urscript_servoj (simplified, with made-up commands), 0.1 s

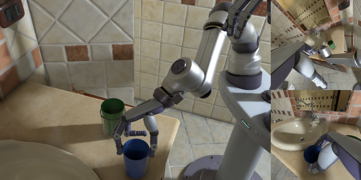R joints -43 61 70 -72 34 127, 646 247 988, 22 55 -81, 92 -38 0, 67, tips 16 6 137, 26 91 138, 5 88 139, -11 31 88. L joints -54 -2 83 -44 92 51, 347 183 1297, 0 0 -100, -99 -14 0, 106, tips 17 12 136, 28 -115 137, 5 -116 138, -18 -116 134. Camera 762 684 1592, -20 -73 -65, -97 25 1
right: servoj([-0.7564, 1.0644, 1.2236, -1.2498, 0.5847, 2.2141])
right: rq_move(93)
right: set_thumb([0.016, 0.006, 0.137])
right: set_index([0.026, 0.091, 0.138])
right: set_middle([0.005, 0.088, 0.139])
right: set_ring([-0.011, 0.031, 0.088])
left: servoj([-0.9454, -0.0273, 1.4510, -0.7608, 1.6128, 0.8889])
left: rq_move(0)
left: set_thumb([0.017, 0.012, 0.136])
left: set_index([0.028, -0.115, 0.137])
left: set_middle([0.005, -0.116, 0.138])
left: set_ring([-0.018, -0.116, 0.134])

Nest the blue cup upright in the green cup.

right: servoj([-0.7573, 1.0639, 1.2210, -1.2449, 0.5863, 2.2092])
right: rq_move(131)
right: set_thumb([0.017, 0.018, 0.137])
right: set_index([0.026, 0.088, 0.138])
right: set_middle([0.005, 0.088, 0.138])
right: set_ring([-0.011, 0.029, 0.084])
